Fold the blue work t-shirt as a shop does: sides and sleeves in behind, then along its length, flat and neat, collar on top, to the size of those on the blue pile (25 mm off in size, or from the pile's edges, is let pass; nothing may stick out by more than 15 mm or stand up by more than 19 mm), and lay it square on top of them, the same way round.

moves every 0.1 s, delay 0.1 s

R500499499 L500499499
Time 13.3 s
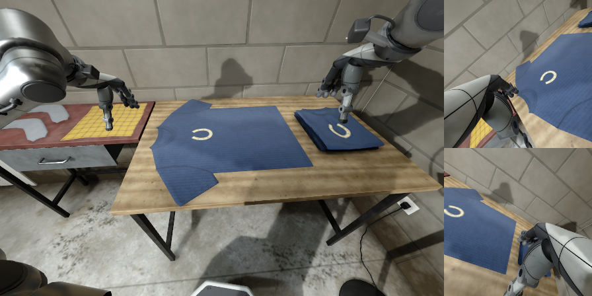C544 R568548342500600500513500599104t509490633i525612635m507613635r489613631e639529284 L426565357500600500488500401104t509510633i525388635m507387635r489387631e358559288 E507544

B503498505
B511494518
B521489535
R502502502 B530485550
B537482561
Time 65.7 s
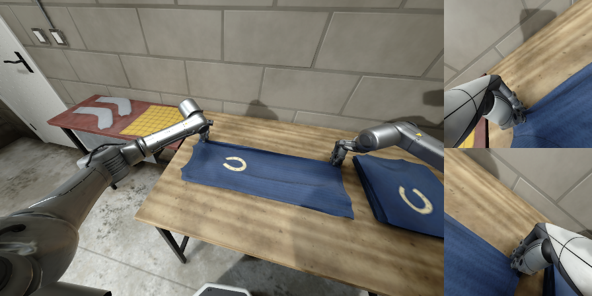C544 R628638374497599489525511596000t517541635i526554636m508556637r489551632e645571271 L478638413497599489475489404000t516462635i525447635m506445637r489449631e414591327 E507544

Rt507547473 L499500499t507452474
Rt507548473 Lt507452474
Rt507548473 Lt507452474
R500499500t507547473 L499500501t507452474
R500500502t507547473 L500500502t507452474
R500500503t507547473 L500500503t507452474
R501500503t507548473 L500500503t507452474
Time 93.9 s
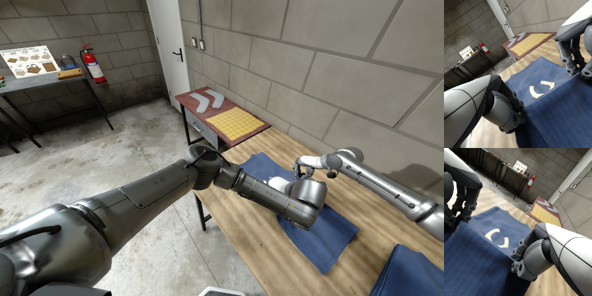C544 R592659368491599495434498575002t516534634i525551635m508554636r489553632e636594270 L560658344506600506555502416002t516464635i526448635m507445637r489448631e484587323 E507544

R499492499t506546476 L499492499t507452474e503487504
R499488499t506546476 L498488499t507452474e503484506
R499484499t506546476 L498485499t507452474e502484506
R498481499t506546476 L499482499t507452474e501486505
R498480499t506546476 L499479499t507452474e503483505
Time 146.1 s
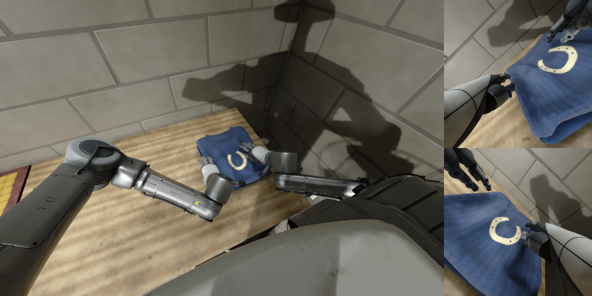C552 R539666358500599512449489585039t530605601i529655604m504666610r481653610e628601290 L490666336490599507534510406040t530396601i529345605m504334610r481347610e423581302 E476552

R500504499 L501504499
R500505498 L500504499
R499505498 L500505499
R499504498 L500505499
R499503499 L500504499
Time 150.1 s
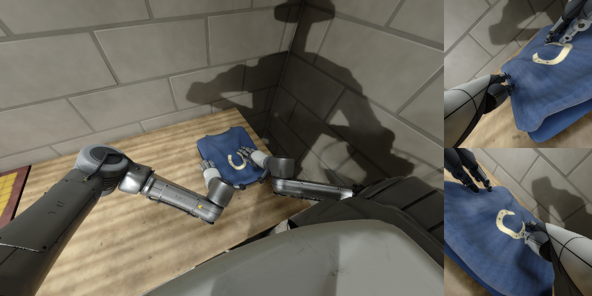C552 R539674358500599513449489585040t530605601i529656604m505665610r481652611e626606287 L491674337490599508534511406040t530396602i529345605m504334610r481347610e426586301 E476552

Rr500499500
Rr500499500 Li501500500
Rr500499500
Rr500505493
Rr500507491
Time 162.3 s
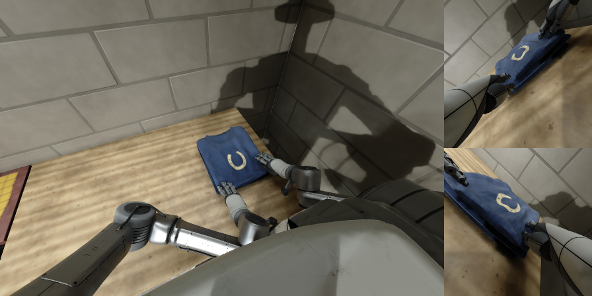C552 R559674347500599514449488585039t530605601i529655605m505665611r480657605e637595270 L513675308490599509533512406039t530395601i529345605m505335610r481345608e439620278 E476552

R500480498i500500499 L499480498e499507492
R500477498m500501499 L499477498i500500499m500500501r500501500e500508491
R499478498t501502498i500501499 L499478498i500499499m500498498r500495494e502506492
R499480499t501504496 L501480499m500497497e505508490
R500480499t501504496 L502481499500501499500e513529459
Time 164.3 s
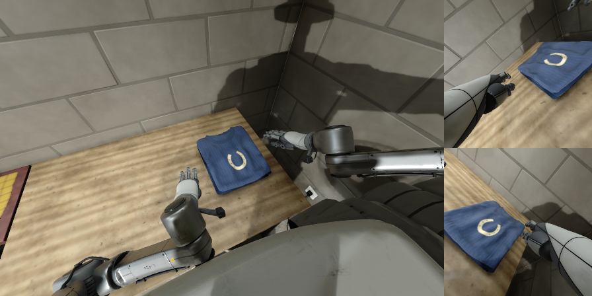C552 R563635350498600503447496585040t530604601i529655604m505666610r480657605e646549286 L476641305499600505522505403040t530395601i529345604m505334610r481347610e414634245 E476552

R503497500 L483499497
L491499498
hold
hold
hold
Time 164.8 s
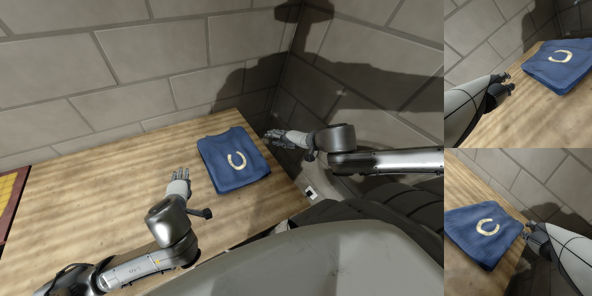C552 R564635351498600503447496585040t530604601i529655604m505666610r480657605e646547286 L470641305499600505521505402040t530395601i529345604m505334610r481347610e406633241 E476552

hold
L499500498
hold
hold
hold
hold
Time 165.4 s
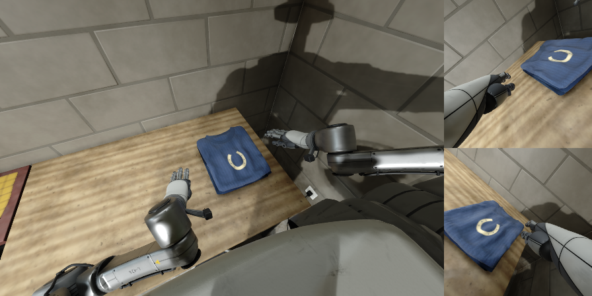C552 R564635351498600503447496585040t530604601i529655604m505666610r480657605e646547286 L470641305499600505521505402040t530395601i529345604m505334610r481347610e406633241 E476552

hold
hold
hold
hold
hold
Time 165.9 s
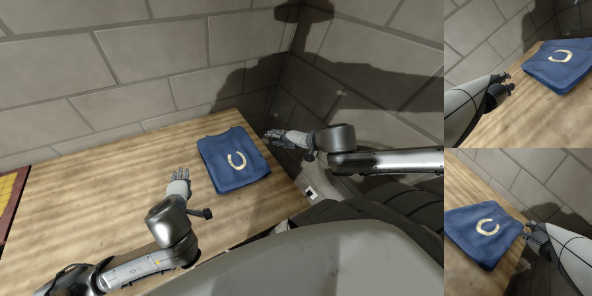C552 R564635351498600503447496585040t530604601i529655604m505666610r480657605e646547286 L470641305499600505521505402040t530395601i529345604m505334610r481347610e406633241 E476552

done
